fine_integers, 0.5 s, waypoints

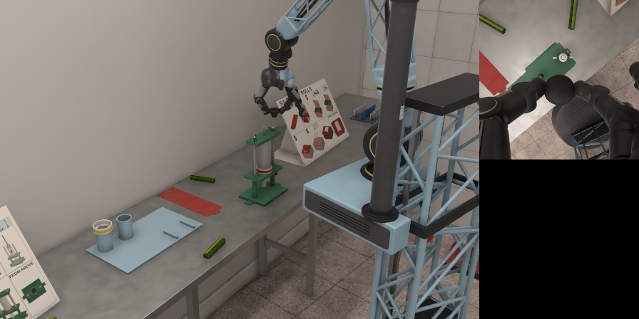R 576 -33 1123, 25 -14 -96, -51 -86 -1, 32, tips 0 -28 175, 30 94 176, 0 27 178, -30 95 176. Base. Camera -696 1162 1729, 70 -57 -42, -64 -77 -1
57583,-3303,112265,29348,-8106,4372,3233,0,-2823,17532,3034,9405,17600,0,2740,17751,-3034,9479,17616,0,0,0

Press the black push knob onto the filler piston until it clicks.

57476,691,110999,29940,-6594,4385,1743,0,-658,16706,3034,9415,17592,0,-669,16352,-3034,9488,17608,-6,0,0
